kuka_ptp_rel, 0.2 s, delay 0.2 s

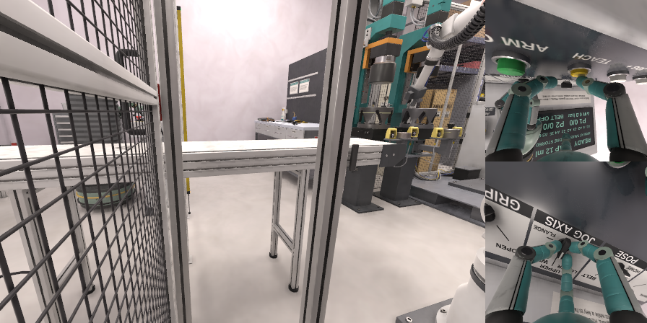R joints 71 -3 -73 44 98 -107 -8, 607 9 942, 0 0 -100, 5 100 0, 14, tips 0 -17 147, 11 7 146, -13 9 146. L joints 15 -3 -44 116 7 -128 36, 482 75 958, 70 31 -64, -64 67 -38, 92, tips 0 27 148, 21 -12 147, -96 -55 128. Torso joints 485. Base. Camera 903 -2443 1014, 25 94 -24, 97 -26 1

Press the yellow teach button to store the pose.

R: PTP_REL {A1 -0.01, A2 0.02, A3 -0.02, A4 0.11, A5 0.01, A6 -0.04, A7 0.10}
R: GRIP(13.3)
L: PTP_REL {A1 0.58, A2 -0.24, A3 -0.11, A4 0.78, A5 1.31, A6 -2.05, A7 0.67}
L: GRIP(93.9)
